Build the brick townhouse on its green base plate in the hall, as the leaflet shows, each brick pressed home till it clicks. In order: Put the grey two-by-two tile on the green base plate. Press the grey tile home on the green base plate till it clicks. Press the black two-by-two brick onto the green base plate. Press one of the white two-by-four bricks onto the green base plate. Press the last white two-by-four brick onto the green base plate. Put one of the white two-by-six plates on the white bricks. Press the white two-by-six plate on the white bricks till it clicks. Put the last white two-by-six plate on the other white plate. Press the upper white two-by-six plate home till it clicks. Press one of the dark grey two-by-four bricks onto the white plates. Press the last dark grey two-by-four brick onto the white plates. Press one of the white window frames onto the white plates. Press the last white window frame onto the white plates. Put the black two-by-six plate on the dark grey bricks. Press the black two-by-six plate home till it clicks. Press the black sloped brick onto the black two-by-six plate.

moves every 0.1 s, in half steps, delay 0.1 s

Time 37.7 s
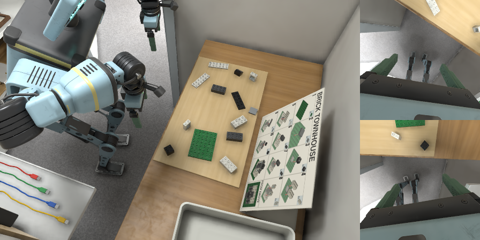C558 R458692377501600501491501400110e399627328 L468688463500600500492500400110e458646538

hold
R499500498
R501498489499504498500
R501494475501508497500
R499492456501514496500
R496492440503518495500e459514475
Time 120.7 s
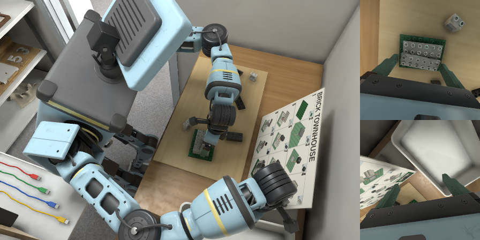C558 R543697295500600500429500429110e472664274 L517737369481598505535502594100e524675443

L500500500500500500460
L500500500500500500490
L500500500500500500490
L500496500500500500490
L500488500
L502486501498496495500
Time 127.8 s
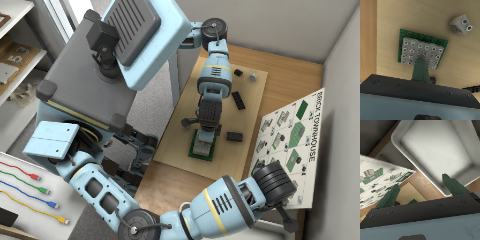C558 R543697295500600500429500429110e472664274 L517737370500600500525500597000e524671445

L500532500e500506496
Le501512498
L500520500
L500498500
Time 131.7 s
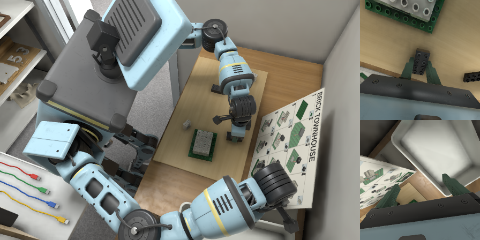C558 R543697295500600500429500429110e472663274 L545744379500600501516499599031e525676451

L491466496500502500500
L471442492500504500500e498464504
L446434484500506500500e497456497
L427446478500506500500
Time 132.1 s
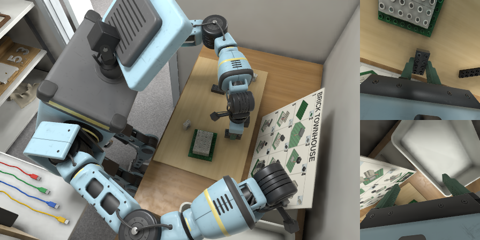C558 R543697295500600500429500429110e472664274 L541735377500600500517500598031e525672451

L417468476499506502500
L415490475499506502500
L423506476499506502500
L436522482502506501500
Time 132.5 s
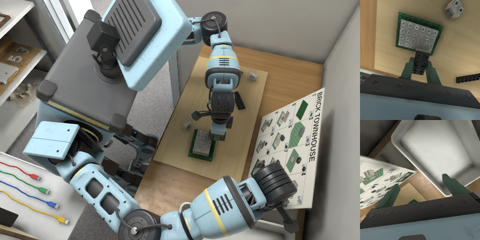C558 R543697295500600500429500429110e472664274 L524729372500600500522500598031e524667449

L459524489502506501500
L483512495
hold
hold
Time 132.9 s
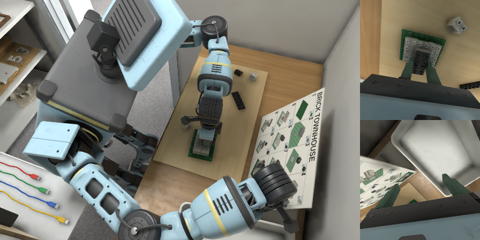C558 R543697295500600500429500429110e472664274 L517733370500600501525500597031e524668445

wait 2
L500506500498498499500
L500512500
L500512500
L501510498
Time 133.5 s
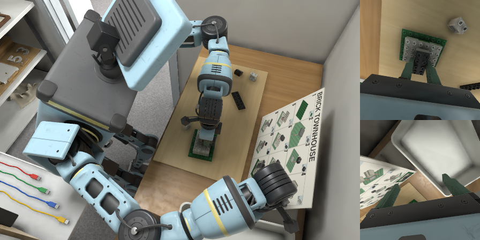C558 R543697295500600500429500429110e472664274 L517734370500600500524500597031e524669446

hold
hold
L500502500
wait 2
L500506500
L500512500
L500516500
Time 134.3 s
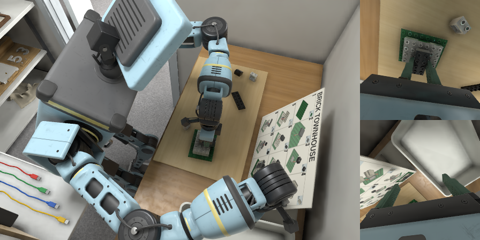C558 R543697295500600500429500429110e472664274 L517735370500600500524500597031e524670445

L500520500
L500524500
L500524500
hold
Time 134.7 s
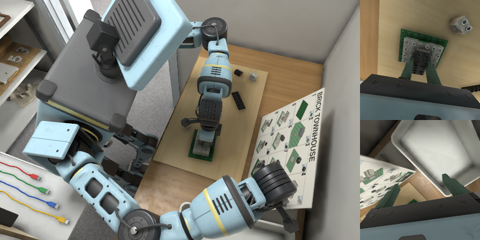C558 R543697295500600500429500429110e472664274 L517736370500600500524500597031e524670445

hold
L499514502
L499504502
L499502502
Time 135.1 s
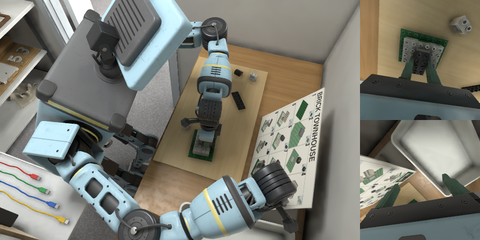C558 R543697295500600500429500429110e472664274 L517736370500600500524500597031e524670445

hold
hold
hold
L500502500502500501515
hold
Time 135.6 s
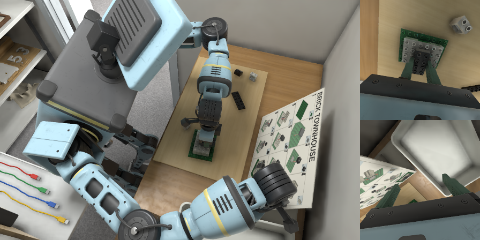C558 R543697295500600500429500429110e472664274 L517736370500600500524500597031e524670445

hold
hold
L500496500
L500478500
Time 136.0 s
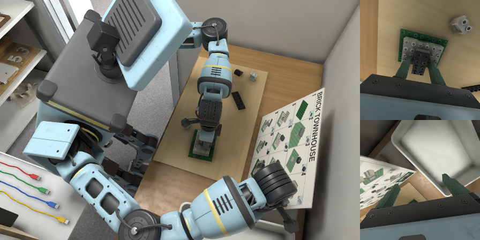C558 R543697295500600500429500429110e472664274 L517736370500600500524500597046e524670445

L500460504e498472510
L507460525498502499500e499474528
L514468549500504500500e501480555
L521484578e500492581
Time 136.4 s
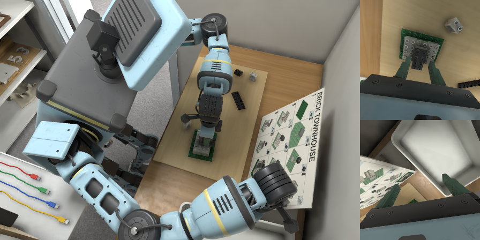C558 R543697295500600500429500429110e472663274 L517730372500600500525500597046e524666448

L526494598500504500500e494498600
L525504609499504502500e486504609
L525506609500506500500e480504609
L526506607502506501500
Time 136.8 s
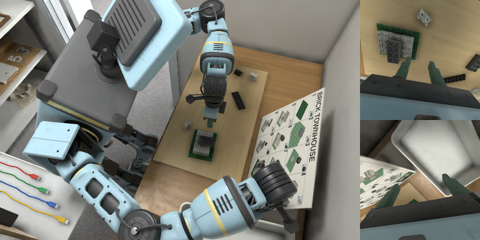C558 R543697295500600500429500429110e472663274 L522728391500600499528501596046e523665468

L528504608502504501500
L528506608502504501500
L526506607500504500500
L526506607500504500500e449510589
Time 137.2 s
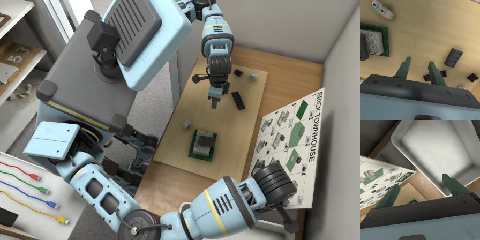C558 R543697295500600500429500429110e472664274 L528729414500600500531500595046e516668490

L527508605502504501500e448506580
L523516588502504501500
L516522564500504500500
L507518534
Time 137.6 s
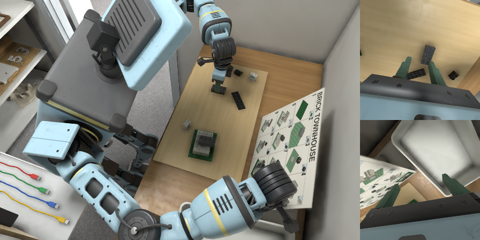C558 R543697295500600500429500429110e472663274 L533731436499600500534500594046e505670507

hold
L500500500
hold
hold
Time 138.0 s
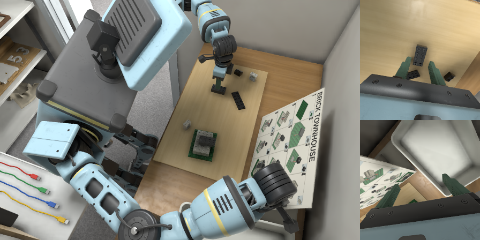C558 R543697295500600500429500429110e472663274 L534734440499600500535500594046e502672510

L501524498
L499546497
L498552499
L500542500
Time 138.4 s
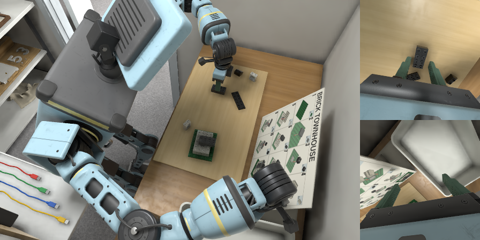C558 R543697295500600500429500429110e472663274 L534738440499600500535500594046e503673509

L500524500
hold
L500500500
hold
hold
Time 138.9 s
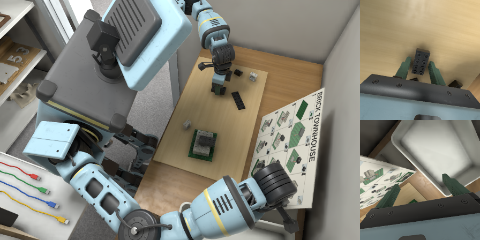C558 R543697295500600500429500429110e472663274 L534744440500600500535500594046e503676509

L500500500500500500460
L500500500500500500460
L500500500500500500460
L500500500500500500469
hold
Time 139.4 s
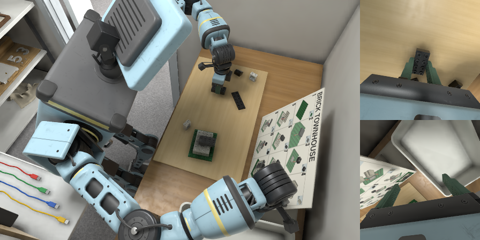C558 R543697295500600500429500429110e472663274 L534744440500600500535500594031e503676509

hold
L500496500
L500486500
L497464488e505480493
L492438468500498500500e515468480
L487432444502496501500
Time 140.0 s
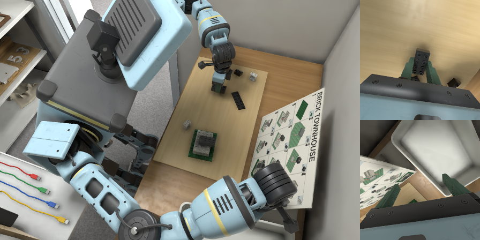C558 R543697295500600500429500429110e472664274 L534740439500600500535500594031e504674509

L481446422502496501500
L479466411500496500500
L476482407500496500500
L476490407500496500500e541484420
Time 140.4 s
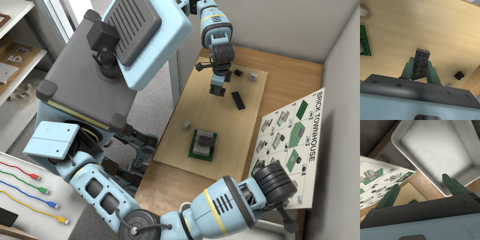C558 R543697295500600500429500429110e472663274 L530729424500600501532500595031e511668498

L476494407500496500500e538482416
L478494408498496499500e532488414
L478494408498496499500e528494414
L478496408e523494410
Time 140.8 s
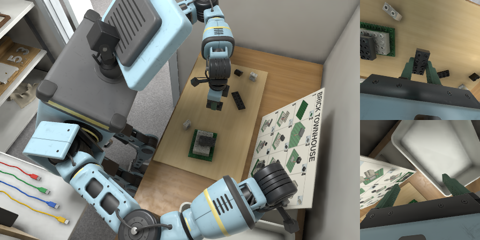C558 R543697295500600500429500429110e472663274 L525727404500600501530499596031e520665480

L476492407499496502500e518492408
L476492407e512490411
L478494408498496499500e506492409
L481502418e502500418
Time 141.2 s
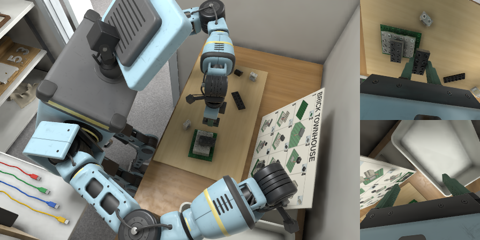C558 R543697295500600500429500429110e472663274 L521726384499600501527500596031e524664460

L482514434500496500500
L488516458500496500500
L495508481
hold
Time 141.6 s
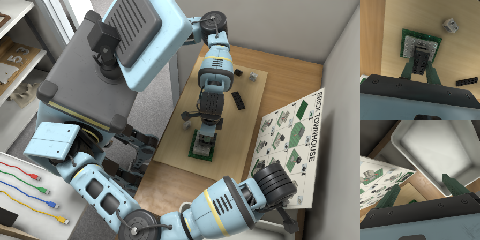C558 R543697295500600500429500429110e472664274 L517727371499600501524499597031e524664446

hold
hold
hold
L501508503
L501512503498500499500
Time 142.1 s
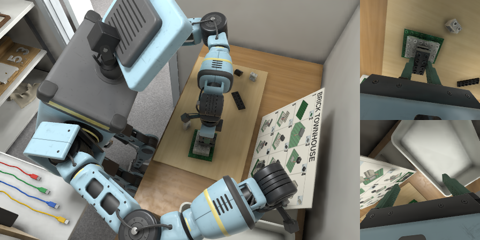C558 R543697295500600500429500429110e472664274 L517728370500600500524500597031e524665445

L500514500
L500510500
L500506500
hold
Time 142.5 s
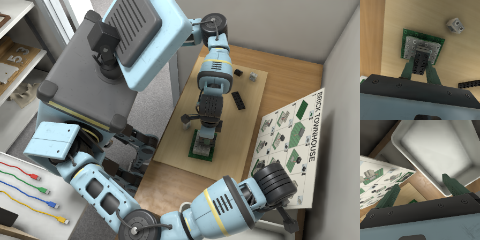C558 R543697295500600500429500429110e472664274 L517730370500600500524501597031e524666446

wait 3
L500506500
L500510500
L500514500
L500518500
L500522500
L500526500
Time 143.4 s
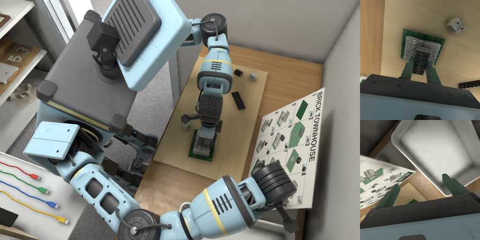C558 R543697295500600500429500429110e472664274 L517731370500600499524501597031e524666446

L500526500
L500528500
L500530500
L500526500
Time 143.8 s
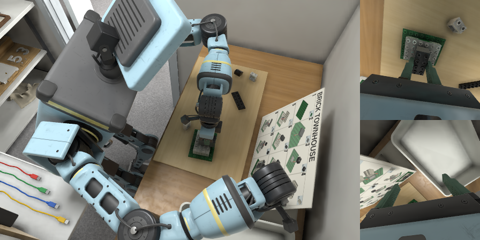C558 R543697295500600500429500429110e472664274 L517731370501600499524501597031e524667446

L500512500
L500500500
L500498500
hold
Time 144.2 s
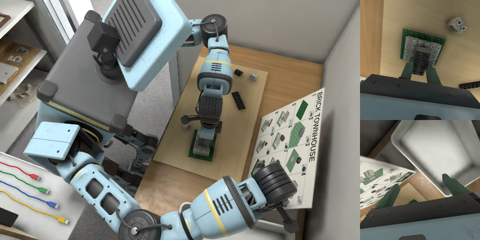C558 R543697295500600500429500429110e472664274 L517732370500600499524501597031e524667446

hold
L500498500
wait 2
L500498500500502500512
hold
L500500500500500500500
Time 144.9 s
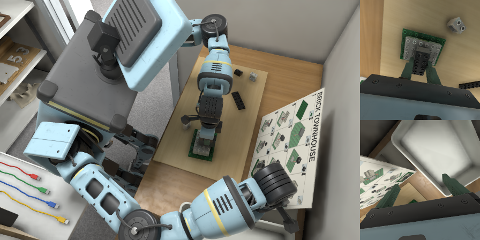C558 R543697295500600500429500429110e472664274 L517731370500600500525500597031e524667446

hold
L500490500
L500468500
L497458503500516500500
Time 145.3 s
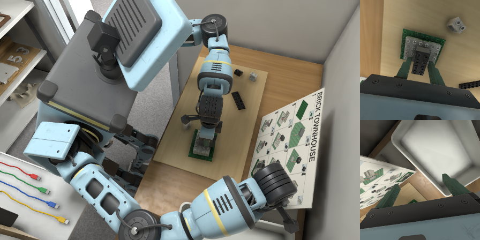C558 R543697295500600500429500429110e472664274 L517731370500600500525500597043e524667446

L491464511500542500500
L483478519500562500500
L478490526500570500500
L475498528502570501500e501496524
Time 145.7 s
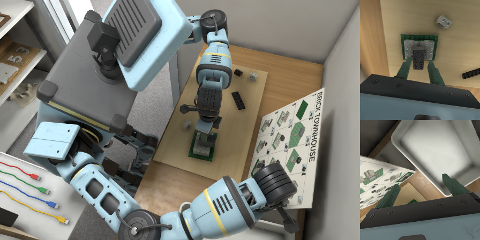C558 R543697295500600500429500429110e472664274 L515723372500600499549501587043e524664448

L474500530502570501500
L472500529500570500500
L471502531500568500500
L473500532500568500500
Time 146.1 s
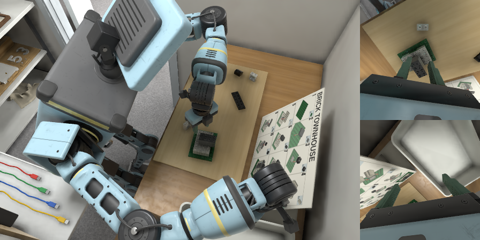C558 R543697295500600500429500429110e472664274 L510723378500600500586500551043e524664453

L474500530500570500500
L474506530502570501500
L474516530502570501500e499508517
L474524530500570500500
